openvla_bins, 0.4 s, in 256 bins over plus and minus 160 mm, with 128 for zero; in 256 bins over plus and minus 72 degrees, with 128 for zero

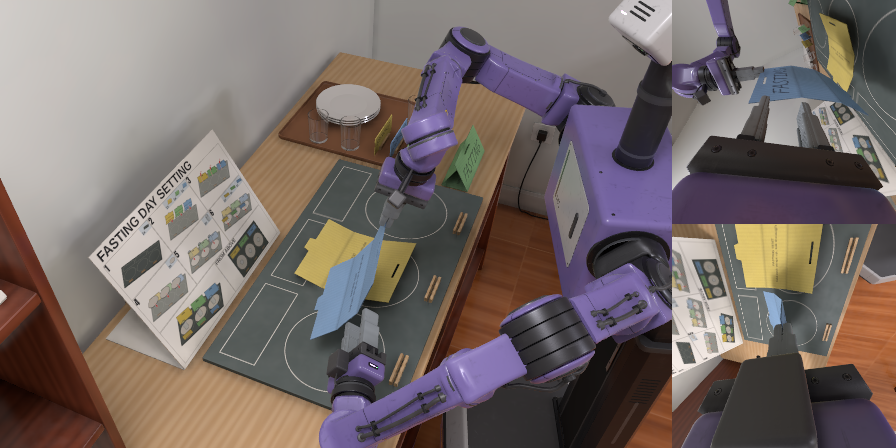R 96 -12 1204, -27 63 73, 94 34 6, 0. L 43 172 1098, 11 -68 72, -55 56 62, 40. Base. Camera 1094, 0 -72 -69

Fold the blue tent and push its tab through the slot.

132 86 115 123 135 111 0 126 135 154 125 150 104 109 128 128 128
